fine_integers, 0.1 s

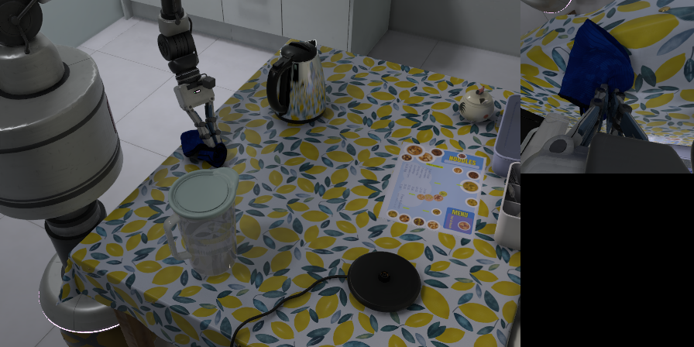R 377 -131 34, -3 -55 -84, 100 -3 -1, 5. Camera -107 -1174 949, 38 63 -68, 83 -56 -6
37658,-13077,3368,19235,18735,-5863,501

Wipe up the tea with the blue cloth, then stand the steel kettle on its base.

41172,-12926,2968,19064,18849,-5699,0
